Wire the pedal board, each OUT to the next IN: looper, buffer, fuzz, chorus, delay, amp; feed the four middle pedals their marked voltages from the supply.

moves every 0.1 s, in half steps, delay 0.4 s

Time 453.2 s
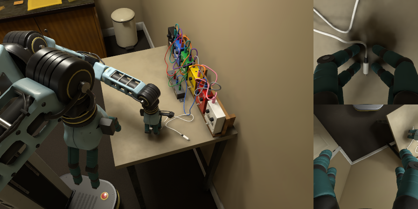C551 R464611308500600500522500597112t519434631i519566631m481566631r481434631e420570247 L487718391504600499481500402020t519518631i519482631m481483631r481518631e419658430

Lt500495500i500505500r500495500
Lt500495500i500505500m500505500
Lt500495500i500505500m500505500r500495500
Lt500495500i500505500m500501500r500501500
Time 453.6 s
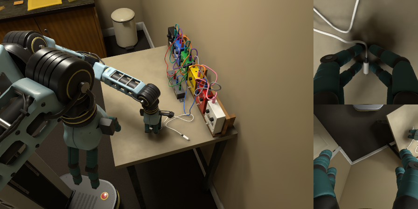C551 R464611308500600500522500597112t519434631i519566631m481566631r481434631e420570247 L487718391504600499481500402009t519512631i519488631m481486631r481514631e419658430

Lt500497499i500505498m500505498r500494498
Lt500495498i500507497m500508497r500492497
hold
Li500507497
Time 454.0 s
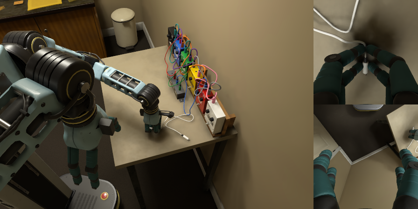C551 R464611308500600500522500597112t519434631i519566631m481566631r481434631e420570247 L487718391504600499481500402000t519507632i519492632m481488632r481511631e419658430

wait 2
L496492498497510488500
L494480497495522477500
L494470497491530469500
L494466499488534464500
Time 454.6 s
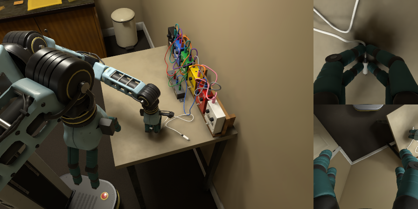C551 R464611308500600500522500597112t519434631i519566631m481566631r481434631e420570247 L487718391504600499481500402000t519507631i519493631m481489631r481510631e419658430

L494464503486534464500
L495466508484532462500
L497466512482530462500e444458552
L500468518480528462500e442454550
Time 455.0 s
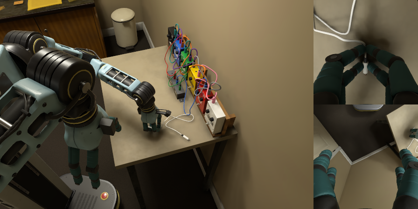C551 R464611308500600500522500597112t519434631i519566631m481566631r481434631e420570247 L487715391518598494468500405000t519507631i519493631m481489631r481510631e414655436

L501468524478526461500e441450546
L504470533476522459500e441448542
L507470541474516459500e440450535
L510472551473508457500e444454530
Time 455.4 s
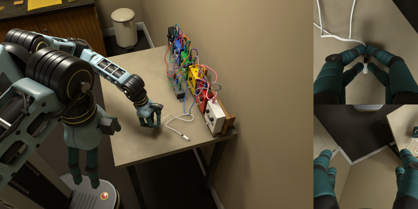C551 R464611308500600500522500597112t519434631i519566631m481566631r481434631e420570247 L487710392535592480452499412000t519507631i519493631m481489631r481510631e405648445

L515476560473500457500e449460522
L519480566473490457500e462464518
L524486571476482459500
L526490571478474459500e475490503
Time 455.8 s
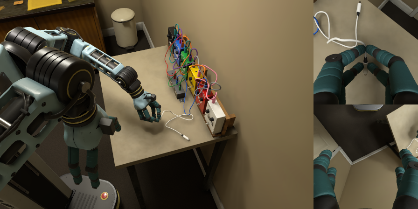C551 R464611308500600500522500597112t519434631i519566631m481566631r481434631e420570247 L489705398551578464443499418000t519507631i519493631m481489631r481510631e396640451

L526496569482466464500e460528479
L525500567486460466500e443568451
L522504559489456471500e437590431
L519506548491456473500e443596417
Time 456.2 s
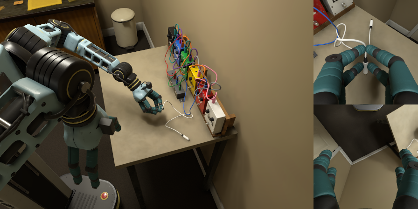C551 R464611308500600500522500597112t519434631i519566631m481566631r481434631e420570247 L493702408569559458448499414000t519507631i519493631m481489631r481510631e390635454

L520506540493454473500e450604394
L520508534495454475500e458610369
L519510530496452477500
L517510526496452479500
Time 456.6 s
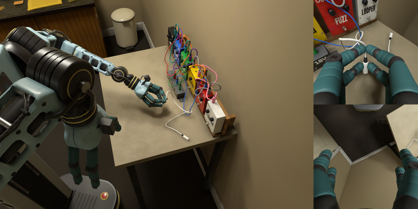C551 R464611308500600500522500597112t519434631i519566631m481566631r481434631e420570247 L497702418585543471468500405000t519507631i519493631m481489631r481510631e382646445

L518510522498452480500
L518512520500450482500
L518512516502450482500
L517512512502450484500
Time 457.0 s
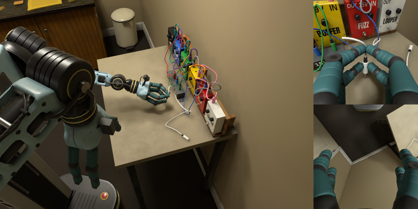C551 R464611308500600500522500597112t519434631i519566631m481566631r481434631e420570247 L501703425595531493493500400000t519507631i519493631m481489631r481510631e376663425

L517512508504450484500
L519512506504450484500
L521512506506450485500
L522510504506452487500
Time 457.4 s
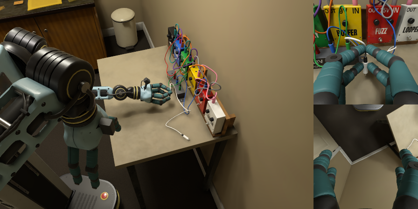C551 R464611308500600500522500597112t519434631i519566631m481566631r481434631e420570247 L504705429596521519520500402000t519507631i519493631m481489631r481510631e380672402

L516506502503466490500
hold
L502500498
L498498500500496500500
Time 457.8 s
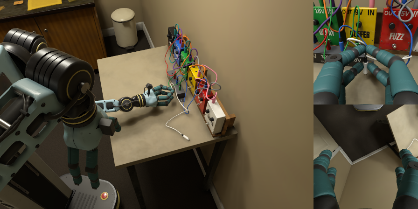C551 R464611308500600500522500597112t519434631i519566631m481566631r481434631e420570247 L507707431589512544545500411000t519507631i519493631m481489631r481510631e390674386

hold
hold
hold
L509500505r500493498
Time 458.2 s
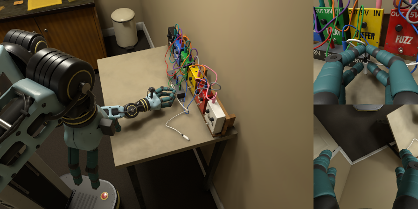C551 R464611308500600500522500597112t519434631i519566631m481566631r481434631e420570247 L508707431585510552552499415000t519507631i519493631m481489631r481510631e393674382

L519500512t500497498i500505497m500506498r500494498
L523502515i500505498m500505498r500495498
L521502514t500497499i500504499m500504499r500495499
L517502510r500496499
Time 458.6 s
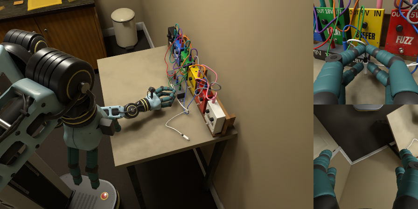C551 R464611308500600500522500597112t519434631i519566631m481566631r481434631e420570247 L509707432585510552553499415000t519507631i519493631m481489631r481510631e394674382

L513502510t500498499
L511500507i500503499
R500500500
Lm500505499
